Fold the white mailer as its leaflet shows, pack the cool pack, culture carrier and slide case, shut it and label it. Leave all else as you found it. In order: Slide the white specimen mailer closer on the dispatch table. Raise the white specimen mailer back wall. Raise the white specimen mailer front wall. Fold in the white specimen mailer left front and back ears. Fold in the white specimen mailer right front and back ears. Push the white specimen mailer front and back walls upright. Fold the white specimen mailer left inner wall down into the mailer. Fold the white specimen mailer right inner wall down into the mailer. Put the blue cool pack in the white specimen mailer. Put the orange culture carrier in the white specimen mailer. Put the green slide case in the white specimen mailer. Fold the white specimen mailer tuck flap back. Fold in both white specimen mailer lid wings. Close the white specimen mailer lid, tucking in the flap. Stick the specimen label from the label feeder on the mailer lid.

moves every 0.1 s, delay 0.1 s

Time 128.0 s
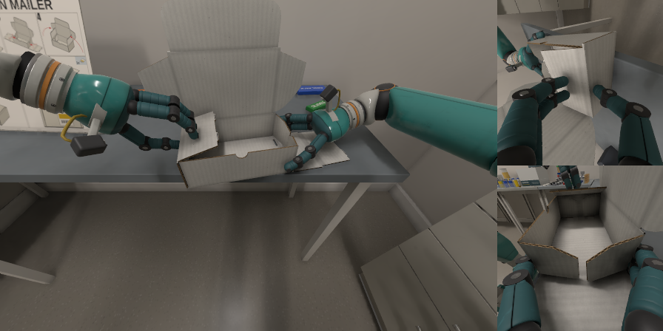C545 R520559325408533480479502598126t500426646i512577644m488577645e584521266 L471546314565568534427568504034t500527644i512475646m488477645e382508240 E500545

Rt500499499i500501500m500502499 L507504502496495518500
Rt500498499i500502500m500502499 L506505502496494519500i500502500
Rm500501499 L506507502496494519500t500498500i500501500
L506510502496494518500t500499500m500499500
L506514502496495518500t500500501m500498501
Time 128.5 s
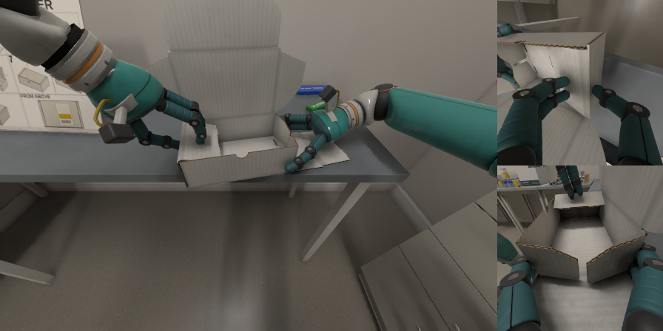C545 R520559325408533480480502598126t500423644i512582643m488580644e583521266 L472547315538586533410542493033t500526644i512476646m488477645e389507254 E500545

Rt500501500 L505518502497495517500i500500501
Ri500497502 L503521502498496513500t500499500i500501500
L502522501498497509500i500501500
Rt500501500i500496502 L501515500499499505500i500501500
Rm500498501 L501506500500500502500t500499500
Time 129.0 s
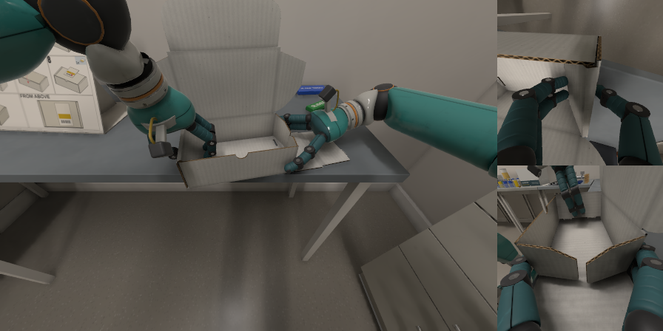C545 R520559325408533480480502598126t500423644i512582643m488580643e583521266 L473557315510595530403516483036t500528645i512475646m488475646e401509264 E500545

Ri500496502
Rt500498500i500493503
Rt500501501i500492503m500497501
Rt500506503i500490504m500494502 L500501500t500495499i500503499m500502499
Ri500494503m500495502 L498501500t500488497i500508498m500507498
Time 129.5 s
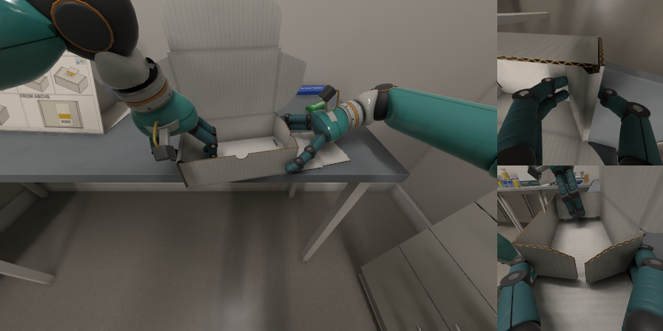C545 R520559325408533480480502598126t500421643i512578644m488578644e583521266 L474558315510595530402515484037t500529645i512475646m488475646e402509264 E500545

Ri500496502m500498501 L496501500t500487496i500509498m500508498
Rt500503501 L496501499t500487496i500511497m500508498
Rt500501500i500497501m500500501 L497501499t500488497i500511498m500507499
Rm500500501 L497500500t500489497i500510498m500507499
Rt500500501i500498501m500500499 L496500500t500489497i500508498m500507499
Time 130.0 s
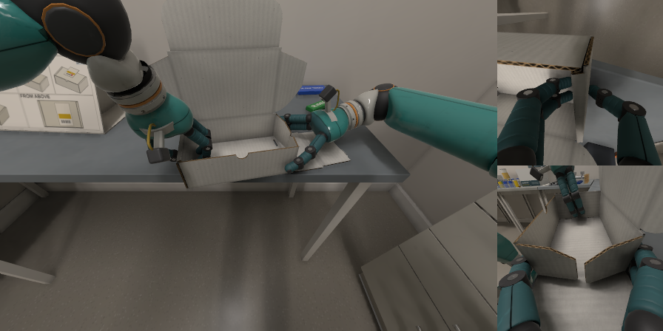C545 R520559325408533480480502598126t500422644i512578644m488578645e583521266 L471559315509595530402515484018t500519643i512483645m488484644e400509263 E500545

Rt500500501i500499501 L496500500t500489497i500508498m500508498
L497500500t500489497i500508498m500508498
Rt500501500i500498501m500501500 L498500499t500489497i500508498m500508498
Lt500489496i500508498m500508498
Lt500488495i500509497m500509497
